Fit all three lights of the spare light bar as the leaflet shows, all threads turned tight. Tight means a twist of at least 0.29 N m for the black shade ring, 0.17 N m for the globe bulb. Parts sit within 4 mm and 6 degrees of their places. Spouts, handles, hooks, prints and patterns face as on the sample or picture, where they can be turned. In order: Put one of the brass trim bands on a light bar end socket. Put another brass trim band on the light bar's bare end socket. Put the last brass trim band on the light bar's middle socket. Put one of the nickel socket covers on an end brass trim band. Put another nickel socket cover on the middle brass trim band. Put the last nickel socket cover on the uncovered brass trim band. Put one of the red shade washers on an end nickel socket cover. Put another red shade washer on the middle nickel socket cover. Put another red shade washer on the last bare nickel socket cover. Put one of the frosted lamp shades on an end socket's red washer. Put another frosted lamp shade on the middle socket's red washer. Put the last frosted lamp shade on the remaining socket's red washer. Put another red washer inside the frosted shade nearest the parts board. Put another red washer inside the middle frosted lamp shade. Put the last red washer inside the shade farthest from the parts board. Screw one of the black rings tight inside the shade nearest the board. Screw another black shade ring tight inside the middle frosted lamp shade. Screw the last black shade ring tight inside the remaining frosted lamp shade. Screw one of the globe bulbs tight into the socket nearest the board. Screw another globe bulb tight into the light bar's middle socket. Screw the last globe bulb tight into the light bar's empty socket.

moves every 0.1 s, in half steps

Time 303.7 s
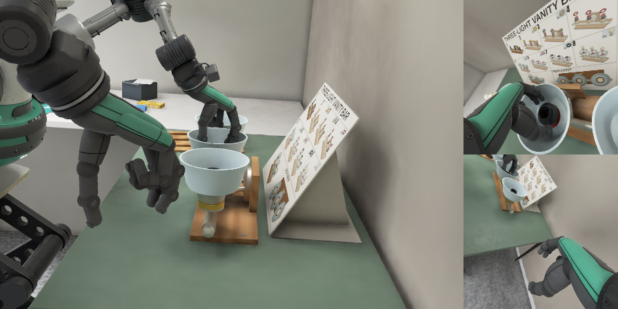C518 R477553373500600500576500565062t514508624i523585625m506585626r490540566l478539560e385539357 L500574513501600499428500431053t515488625i524419625m506419625r490459566l479461560e449503571

L500502500502388502500e532488409
L498502500502388502500
L498502498502388502500e527514435
L498502500502402502500e516502439
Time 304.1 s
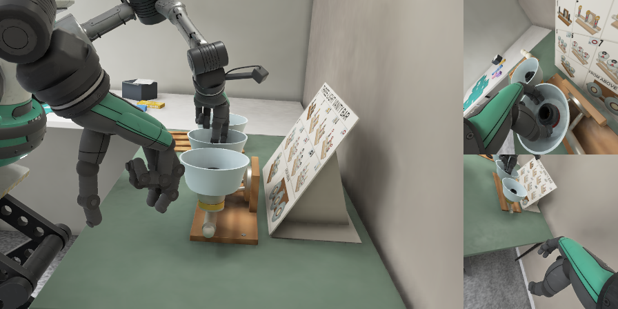C518 R477553373500600500576500565062t514508624i523585625m506585626r490540566l478539560e385539357 L500574513500600500499500400053t515488625i524419625m506419625r490459566l479461560e456503555

L500500500500442500500
L500500500500480500500
hold
hold
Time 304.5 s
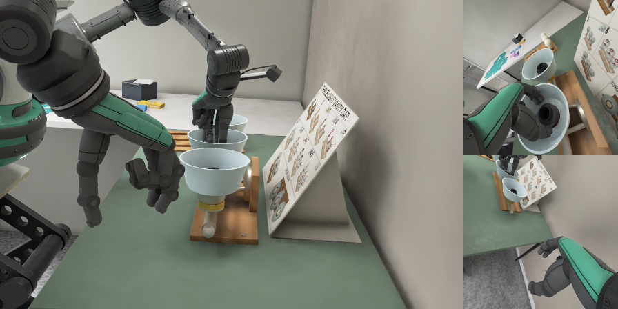C518 R477553373500600500576500565062t514508624i523585625m506585626r490540566l478539560e385539357 L500574513500600500525500403053t515488625i524419625m506419625r490459566l479461560e457503550

L500516500500502500500t500496500i500504500m500504500
L500528498500504500500t500495500i500505500m500505500
L498524500500506500500t500495500i500505500m500505500
L498510500498508500500t500501500i500505500m500505500
